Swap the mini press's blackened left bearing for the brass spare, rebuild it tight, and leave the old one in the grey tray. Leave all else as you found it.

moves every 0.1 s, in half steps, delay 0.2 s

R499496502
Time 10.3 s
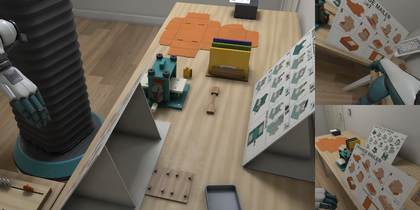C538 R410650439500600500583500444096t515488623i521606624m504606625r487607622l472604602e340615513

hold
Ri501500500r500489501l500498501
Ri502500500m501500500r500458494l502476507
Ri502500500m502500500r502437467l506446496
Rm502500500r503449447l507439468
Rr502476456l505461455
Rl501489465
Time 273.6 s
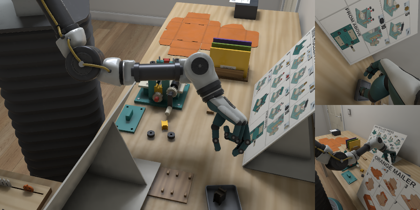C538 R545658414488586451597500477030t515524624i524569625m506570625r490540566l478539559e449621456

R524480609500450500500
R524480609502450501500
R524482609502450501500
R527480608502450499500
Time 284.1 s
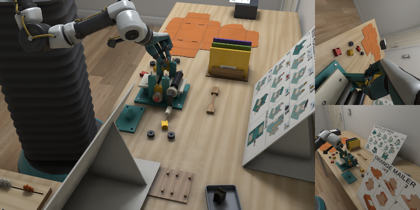C538 R507656512550586488525499597014t516531624i524560625m506560626r490543556l478541551e402626506

R499522502
R499514502
hold
R498498501
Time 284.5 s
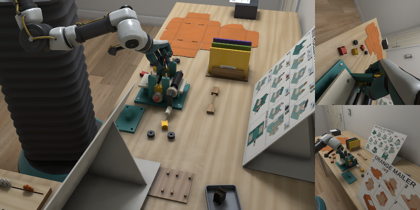C538 R507662512550586488525499597014t516531624i524560625m506560626r490543556l478541551e402627508

hold
Rt502516495
Rt502513496i498494498m499493497
Rt501504499i499498499m500498499
Rt500499500i500501500m500501500
Rt500497500i501503500m500503500
Rt500495500i501505500m500505500
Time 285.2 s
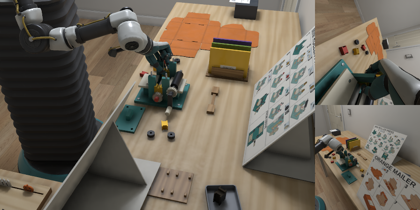C538 R507662512550586488525499597016t515531624i524561625m506561626r490543556l478541551e402627508

Rt500493500i500508500m500509499r500498504l500499504
R499496504501500498500t500496500i499506500m500507499r500499503l500499503
Ri499503500m500503500r500498507l501498506
Rr500499504l500500503
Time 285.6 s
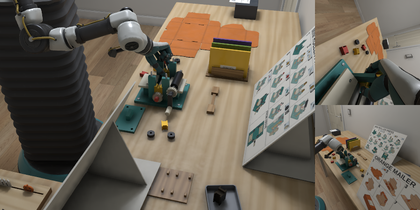C538 R507663511550586488525499597030t515524624i524569625m506569625r490542559l478541553e401627508

R499494502r500500504l500500503
Rr500500502l500500502
R499494502r500500502
R499492502t500497500i500503500m500504500
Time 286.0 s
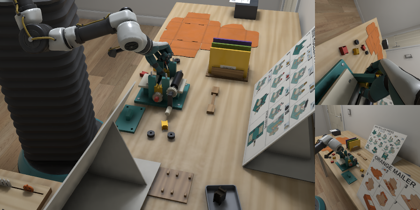C538 R507662512551585488525499597031t515524624i524569625m506569625r490541563l478540557e401627508

R499482502r500500502l501500501
R499466502i500503500m500503500r500499501
R499434502r500499501
R499408502l500499501
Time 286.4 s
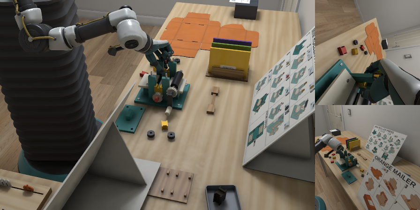C538 R507659511551585488525499597036t515521624i524572625m506573626r490541565l479540559e402626507

R500412500499506502500
R501432496501516502500
R505460491501534504500
R511482484502550507500
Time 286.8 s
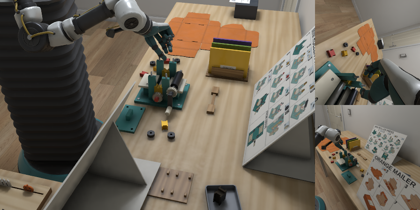C538 R507642511549586486530498595037t515521624i524573625m506573626r490540566l479539560e404623502

R514492481502560507500
R514494479503564505500
R512498479505566506500
R513504477505566506500
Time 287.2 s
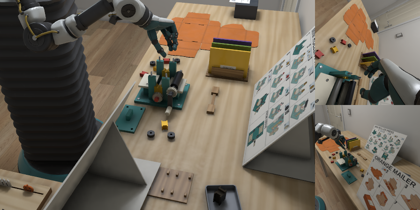C538 R509640506535589470566499575037t515521624i524573625m506573626r490540566l479539560e406626511

R514512475505568506500
R514520475505566504500
R516524475505566504500
R516526473505566504500
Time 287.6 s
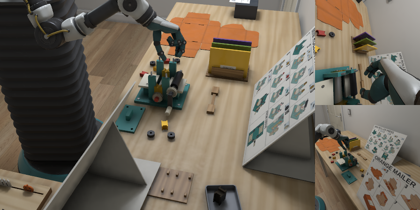C538 R511642500517591463592499540037t515521624i524573625m506573626r490540566l479539560e410628520

R514526473504566501500
R512524474504562499500
R508518481504548499500
R505510489502532501500
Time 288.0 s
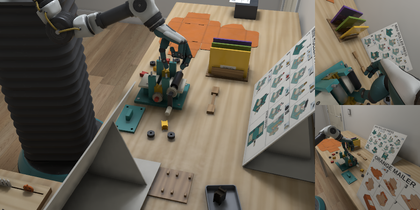C538 R514649493495594465599500486037t515521624i524573625m506573626r490540566l479539560e419626529

R501504496500516500500
hold
hold
R498498501
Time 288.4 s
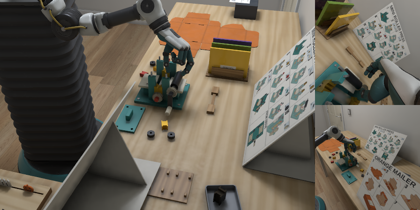C538 R515650492490594467596500471037t515521624i524573625m506573626r490540566l479539560e421625531

hold
hold
hold
R498498501
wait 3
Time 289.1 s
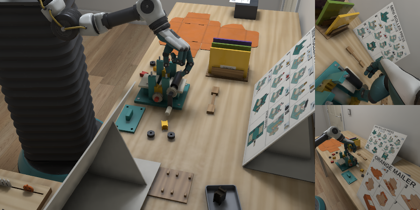C538 R515651492490594467596500471037t515521624i524573625m506573626r490540566l479539560e421625530

R499508504
R501522504500502500500
R499538504
R499542502t500504501i500495500m500495500
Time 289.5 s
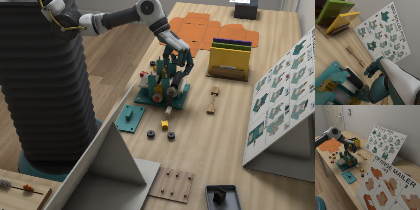C538 R515653492490594467596500471037t515521624i524573625m506573626r490540566l479539560e421625531

R498534501
R497518503t500504500i500495500m500494500
R497506503t500505500i500495500m500494500
Rt500505500i500495500m500494500
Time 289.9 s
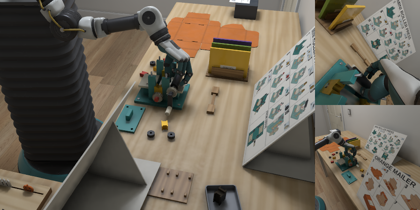C538 R515661492490594467596500471029t515525625i524568625m506568626r490540566l479539560e420626531

Ri500499500m500500499
Rt500505498i500498499m500497498
R498498501t501514496i499494498m500493497r500500498l501501498
Rt502521493i498489497m499488496r500500497
R499494502t502521493i498488497m499488496l501500497
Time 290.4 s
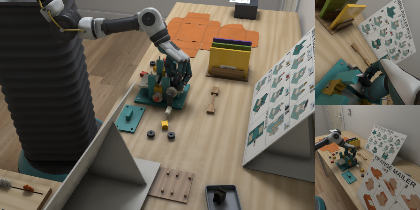C538 R515662492490594467596500471024t515528624i524566625m506566625r490540565l479539559e420626531

R499488502t502522493m499488496r500500497l501500497
R499476502r500500497
R499454502r500500497l500500498
R499436502r500500497l500500498
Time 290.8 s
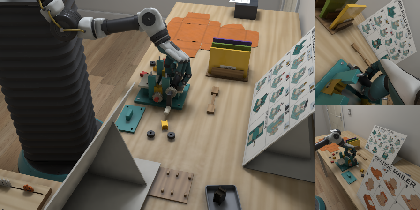C538 R515661492489594468596501471022t516528624i523565625m506565625r490540562l479539556e420626531

R499424504
R497424503r500501497l500501498
R497430503
R497440503
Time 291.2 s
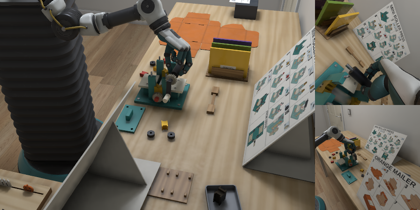C538 R515647492490594467596500471022t516528624i523565625m506565625r490540559l479540553e422624531

R491454504t501522493r499501499l500501499
R482472505
R468484509500498500500
R454492514r500501499l500501499
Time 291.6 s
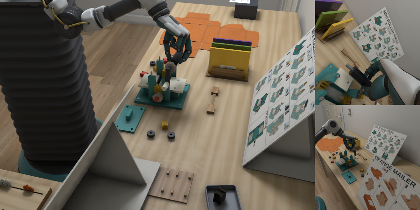C538 R513638492490594467596500471022t516528624i523565625m506565625r490541557l478541552e424623530

R454500514500498500500
R461510514500498500500
R474528509
R488542505
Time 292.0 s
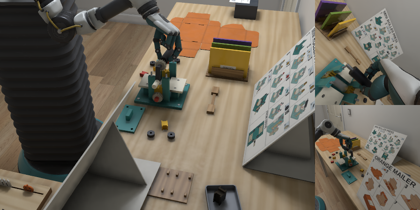C538 R504639495491594467596500472022t516528624i523565625m506565625r490542556l478542551e416628531

R495552503t500522493r500501500
R497550503
R497538503
R499520504
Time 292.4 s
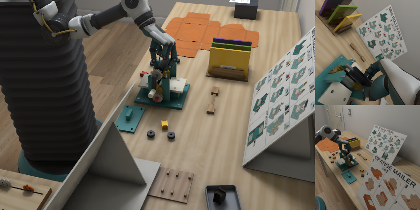C538 R503651495490594467596501472022t515528624i523565625m506565625r490543556l478542551e411630531

R499506504
hold
hold
hold
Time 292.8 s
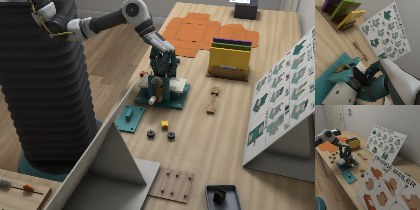C538 R503655495490594467596500472022t515528624i523565625m506565625r490543556l478542551e410631532

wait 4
R498496501504500499500
R498500499507500498500
R498504499505500497500
R499504502
R499508504
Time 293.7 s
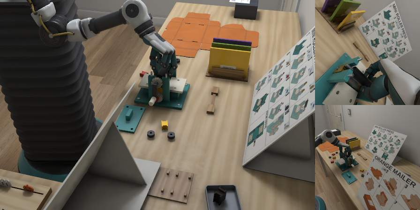C538 R503656495491595470596500472022t515528624i523565625m506565625r490543556l478542551e409631530

R499510504
R498510501
R499506502
hold
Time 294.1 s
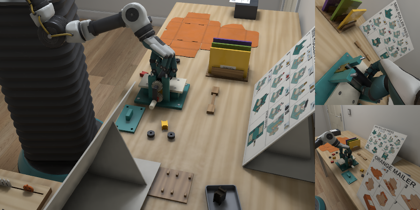C538 R503659495491595470596500472022t515528624i523565625m506565626r490543556l478542551e408631530

hold
hold
R498496501t500511497i500495498m500494498
Rt501500500i500499500m500499500
Rt500498500i500502500m500502500
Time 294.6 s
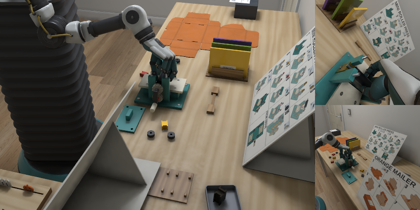C538 R503660495492595470596500472022t515528624i523565625m506565626r490543556l478542551e408631531

Rt500496500i500504500m500504500
Rt500494500i500508500m500508500r500499502l500499501
Rt500494500i500506500m500507500r500498504l501498505
Rt500497500m500504500r500499503l500499503
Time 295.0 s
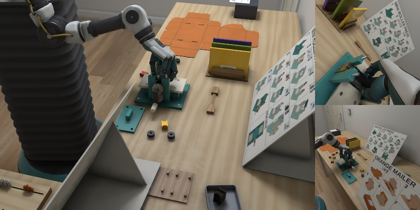C538 R503660495492595470596500472031t515523624i524569625m506569626r490543557l478542551e408631530

Rr500499506l501498504
Rl501498503
Rt500501500m501499499r500499505
R499494502r500500502l500500502
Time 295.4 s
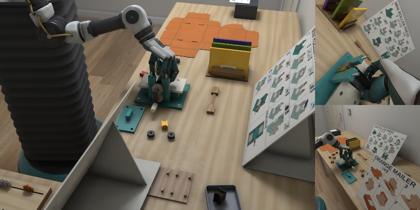C538 R503660495492595470596500472038t515520624i523573625m506574626r490541563l479539556e408631530

Rr500500502
R499486504l500500501
R497472503l500500501
R498448501
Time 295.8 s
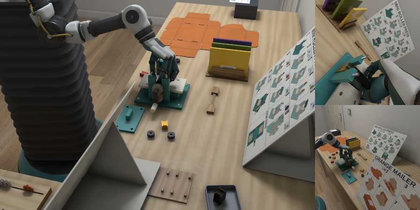C538 R503659495491595470596500472037t515521624i523573625m507572625r490540566l479539558e408631530

R500420500
R500418494502498501500t500503500i500499500
R499440481504496499500t501510498i500495499m499496499r500500499l501501499
R499462460509492498500t500504500i500498500m500499500r499500500l501500500
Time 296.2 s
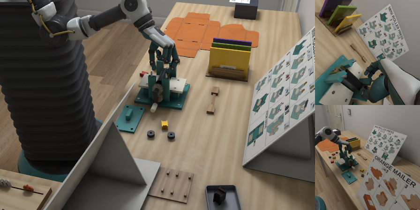C538 R503645494492595471596500473036t515521624i523573625m507573625r490540566l478539559e412629528

R501474434513486498500t501510498i500494499m500495499r500500498l500501499
R500494415518482497500t500501500i500499500m500500501r500500501l500500501
R500520408520480495500t501509498i500495499m500495499r500500498l500500499
R499542404522480496500t499494501i500501501m500500501r500500501l500500501
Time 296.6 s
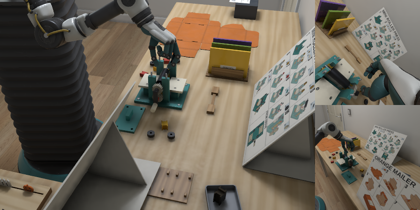C538 R504641481496598479598501482023t516531623i523568625m506569624r490540565l479539558e410624509

R499558402522480496500
R501570411520482497500
R501584432515486498500
R500580456511490497500
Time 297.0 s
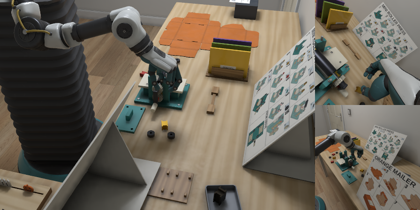C538 R504651463499600492600501496027t515527624i524568626m506568625r490540566l478539559e406616493

R499562475507494498500
R500534487
R499512498
hold
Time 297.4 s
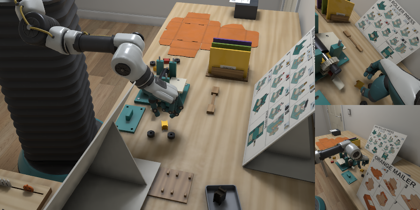C538 R505667454500600500600500503029t515525624i524568626m506569625r490540566l478539559e412611491

hold
hold
R497506503500498500500
R497516503
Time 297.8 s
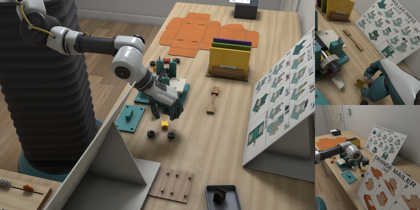C538 R505667454500600500600500502029t515525624i524568626m506569625r490540566l478539559e412611492

R498524501
R498526501t500505500i500494500m500495500
R499520504
R499512504i500494500m500495500
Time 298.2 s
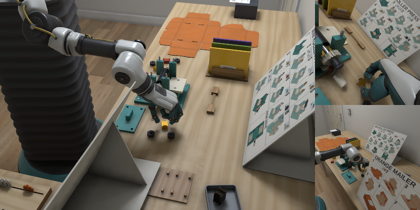C538 R505673454500600500600500503027t515526624i524567626m506568625r490540566l478539559e414612493

R498502501t500504501i500494500m500495500
Rt500503500i500494500m500495500
Rt500499500i500499499m500495500
Rt501505499i500497499m500498499
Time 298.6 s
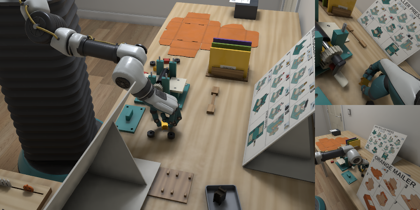C538 R505675454500600500600500503017t515530625i524561626m506562626r490540566l478539559e415612494

Rt501512497i499495498m500497498r500500498l501500498
R497496503t502517495i499493498m499496497r500500497
Ri499492497m499494497l501500497
R499494504t502516495i498491497m499493497r500500497
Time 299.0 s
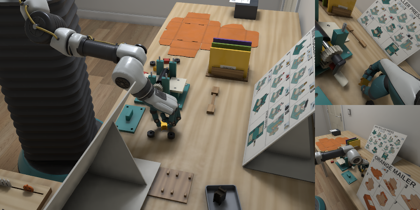C538 R504675454500600500600500503015t515531624i524560626m507561625r490540564l479539558e414612494

R499478504r500500497l501500498
R498456506500496500500l500500498
R494426513500486500500r500500497l500500498
R495400524500476500500
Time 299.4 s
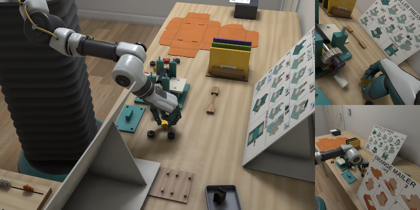C538 R505671454500600500600500504014t515531624i523560626m506561625r490540561l479539555e413612493

R494390536500462500500r500501497l500501498
R493400546500450500500
R492422556500440500500
R492446562502432501500r500501498l500501498
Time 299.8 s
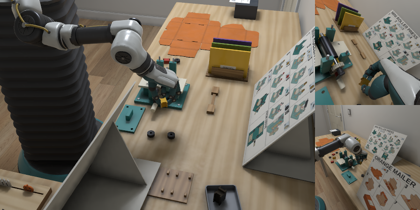C538 R504651461500600499595500530014t515531624i523560626m506561625r490541558l479540553e409607486

R492460564502430501500
R491464566502428501500
R491468566502428501500r499502499l500501500
R492476564502432501500
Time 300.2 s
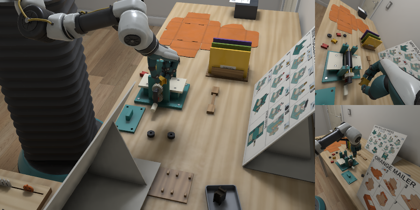C538 R502642472500600499573501568014t515531624i523560626m506561625r490542556l478541551e414605486

R492496556502440501500
R493514544500452500500
R495528526500474500500
R497530512500490500500
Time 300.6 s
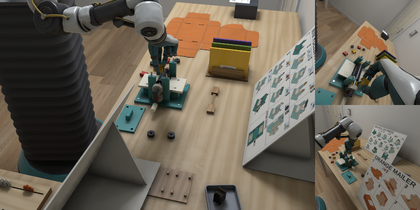C538 R501641485500600500531500595014t515531624i523560626m506561625r490543556l478542551e425603494

R497520503
R498504501
hold
Rt501515495
